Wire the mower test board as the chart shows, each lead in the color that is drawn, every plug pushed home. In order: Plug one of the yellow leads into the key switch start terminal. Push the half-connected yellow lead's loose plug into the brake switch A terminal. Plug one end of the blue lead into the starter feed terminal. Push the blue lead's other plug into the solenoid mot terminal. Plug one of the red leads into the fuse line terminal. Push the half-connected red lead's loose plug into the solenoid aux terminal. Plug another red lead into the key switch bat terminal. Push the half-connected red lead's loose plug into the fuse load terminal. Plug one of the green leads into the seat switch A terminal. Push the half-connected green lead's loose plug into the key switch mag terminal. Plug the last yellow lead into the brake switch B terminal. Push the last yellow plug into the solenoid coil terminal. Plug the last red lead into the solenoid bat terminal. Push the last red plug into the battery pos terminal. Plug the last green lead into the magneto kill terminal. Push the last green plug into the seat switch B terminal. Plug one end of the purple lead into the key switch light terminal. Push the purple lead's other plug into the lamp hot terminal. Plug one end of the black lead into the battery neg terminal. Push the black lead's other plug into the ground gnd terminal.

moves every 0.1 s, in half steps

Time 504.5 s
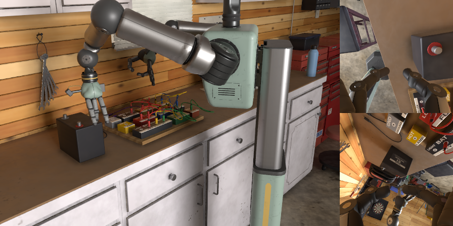C519 R453594657445564446584544467020t500480628i523602629m500518630r477598633e567550708 L420615563501600495456505590025t500522645i523397629m500479647r477398629e452516503

hold
hold
hold
L504498500
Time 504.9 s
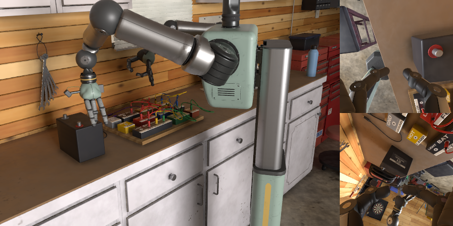C519 R451594655446564446584544468020t500480628i523602629m500518630r477598633e567550708 L419616562501600495456505589025t500522645i523397629m500479647r477398629e452517503

hold
hold
R497498499496504495500
R493498503491510489500
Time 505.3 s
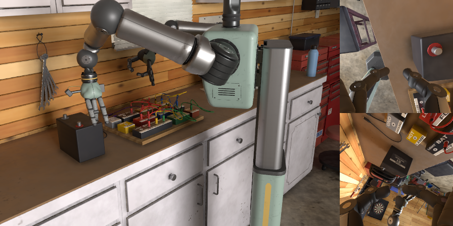C519 R452594656446564446584543467020t500480628i523602629m500518630r477598633e567550708 L419615562501600495456505590025t500522645i523397629m500479647r477398629e452517503

R489498511481520480500
R484500519473530470500
R481504527466540460500
R476506531460548454500
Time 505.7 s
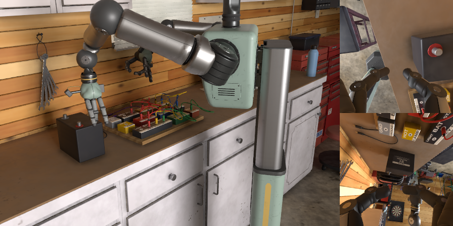C519 R448594661448566445580514442020t500480628i523602629m500518630r477598633e562550708 L419616562501600495456505589025t500522645i523397629m500479647r477398629e452517503

R474512532458550450500
R474516532460550449500
R474520532464552450500
R474524532465556447500
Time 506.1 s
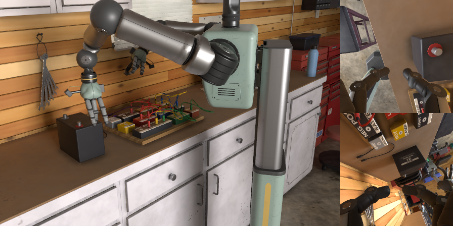C519 R442598669453568444548466419020t500480628i523602629m500518630r477598633e554550708 L419616562501600495456505589025t500522645i523397629m500479647r477398629e452517503

R473526530468556448500
R474530532469556450500e451496492
R474534532473558450500
R473538530476560452500
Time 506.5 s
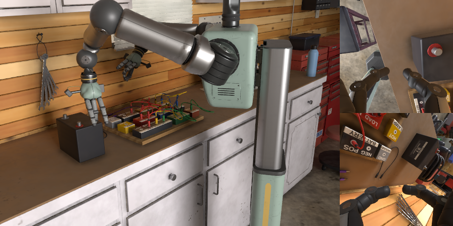C519 R436605677456573447493439421020t500480628i523602629m500518630r477598633e544550706 L419615562501600495456505589025t500522645i523397629m500479647r477398629e452516503

R475544530480564450500
R475544530482564451500
R473548530485566452500
R473552530489568453500
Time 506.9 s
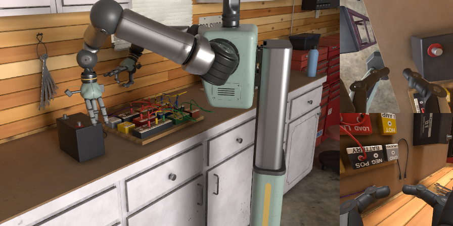C519 R430616684462581456437442448020t500480628i523602629m500518630r477598633e532552703 L419616562501600495456505589025t500522645i523397629m500479647r477398629e452516503

R475554528495570457500
R476556527500572459500
R476560527504572462500
R476562525506574463500e418506452
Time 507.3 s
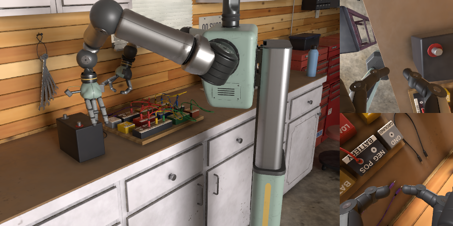C519 R424630691471592473406468494020t500480628i523602629m500518630r477598633e518555696 L419616562501600495456505589025t500522645i523397629m500479647r477398629e452516503

R476564525512574467500
R474566526518576471500
R479564522519568477500
R483558518518558480500
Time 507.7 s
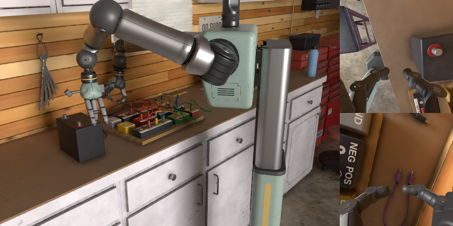C519 R419645698484599495411487544020t500480628i523602629m500518630r477598633e501558683 L419616562501600495456505589025t500522645i523397629m500479647r477398629e452516503

R488544513515546485500e416524396
R491526506512530493500e440520412
R497508503508516499500
hold
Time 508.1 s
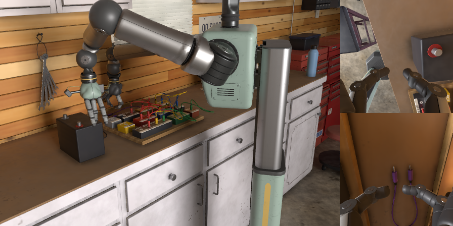C519 R416652701491599506424489564020t500480628i523602629m500518630r477598633e488562667 L419616562501600495456505589025t500522645i523397629m500479647r477398629e452516503

hold
hold
hold
hold
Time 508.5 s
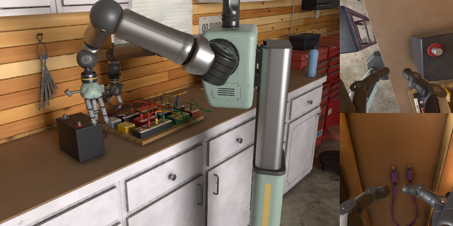C519 R416652701491599507424489564020t500480628i523602629m500518630r477598633e489562667 L419615562501600495456505589025t500522645i523397629m500479647r477398629e452516503

R506504493
R506514493502498499500e487518473
R504528494e484526466
R503538492500498500500e485534463
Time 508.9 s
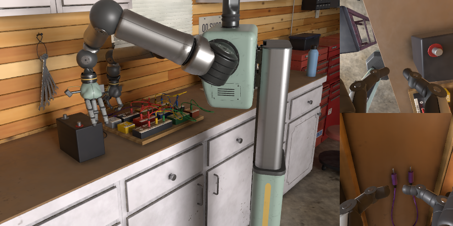C519 R415656701492599507423489563020t500480628i523602629m500518630r477598633e487565663 L419616562501600495456505589025t500522645i523397629m500479647r477398629e452517503

R503540492e491538467
R502538495e496536476
R505530496501498502500
R507520495t500502500m500499500r500504496
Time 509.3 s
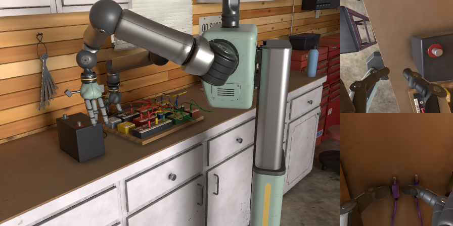C519 R414664700491599507422489562020t500480628i523602629m500518630r477598633e485572658 L419616562501600495456505589025t500522645i523397629m500479647r477398629e452516503

R507512497m500498499
R507506497t500504499i500496503m500494498r500502498
Rt500500501i500501500m500500501r500504496
Rt500502499i500499501m500497499r500503497
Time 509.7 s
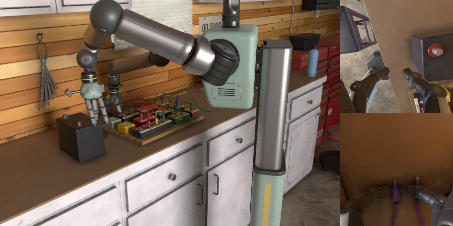C519 R414666700491599507422488562014t500483628i523600631m500514629r477597634e486573658 L419615562501600495456505589025t500522645i523397629m500479647r477398629e452516503

Rt500505498i500496504m500493497r500501500
Rt500506497i500494505m500491496r500497502
Rt500508497i500494505m500489495r500495503
R509502494t500507497i500494505r500493505
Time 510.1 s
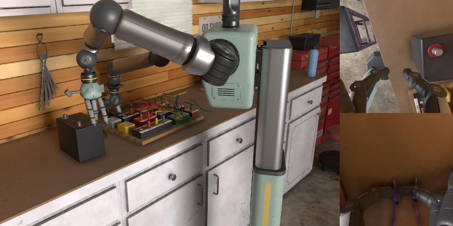C519 R414666700490599507422488562007t500485627i523597634m500510627r477596635e486573658 L419616562501600495456505589025t500522645i523397629m500479647r477398629e452517503

Rt500508497i500493505m500490496r500493504
Rr500493504
Rt500508496i500495503m500489495r500493504
Ri500495503r500493504
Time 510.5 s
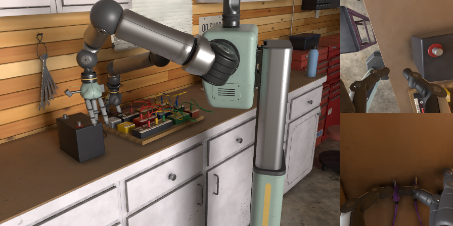C519 R414666700490599508422488562006t500486628i523589640m500510628r477586641e486573658 L419615562501600495456505589025t500522645i523397629m500479647r477398629e452517503

Ri500495503r500493504
Ri500495503r500494503
R509500496499500498500
R511492495e502488510
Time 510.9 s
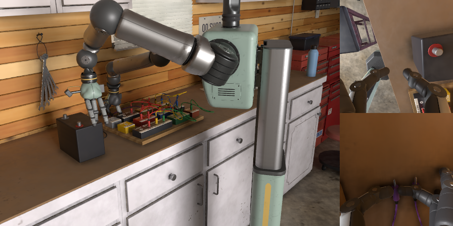C519 R414666700491599508422488562006t500486628i523584643m500510628r477581644e485573658 L419616562501600495456505589025t500522645i523397629m500479647r477398629e452517503

R513478495e509468529
R517460495498496501500e517456547
R526444494499490503500i500498501m500488493r500498501e537448576
R535436495500482504500e559448592
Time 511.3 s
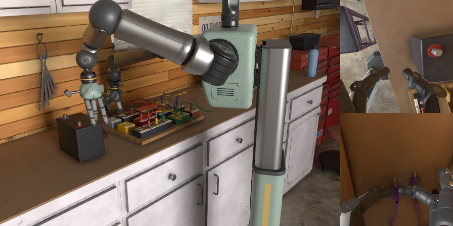C519 R416659700490599507421488559006t500487628i523583643m500510629r477579645e491563670 L419616562501600495456505589025t500522645i523397629m500479647r477398629e452516503

R545432499499470509500e578454602
R554434500500458511500
R562434503502448514500
R568428507503438518500
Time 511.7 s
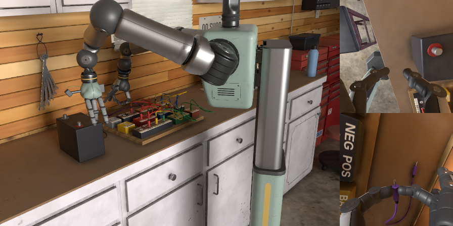C519 R426644701479598504408479534006t500487628i523582644m500510629r477578645e513553693 L419615562501600495456505589025t500522645i523397629m500479647r477398629e452516503

R573422514507430523500
R575418519511426526500
R574418524513424527500
R569420526518426529500
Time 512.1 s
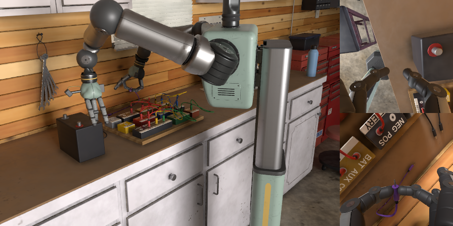C519 R440629705463593497408463488006t500487628i523582644m500510629r477578645e544548706 L419615562501600495456505589025t500522645i523397629m500479647r477398629e452517503

R562422531522426532500
R557426535524430531500
R553428539529432534500
R550430544533434538500
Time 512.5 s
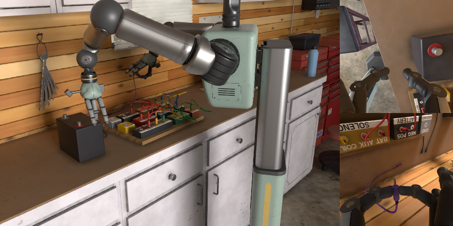C519 R454610713444582486446451431006t500487628i523582644m500510629r477578645e568550708 L419616562501600495456505589025t500522645i523397629m500479647r477398629e452517503

R547434546535436538500
R540436551537440539500
R533438554541444542500
R530440559544446545500
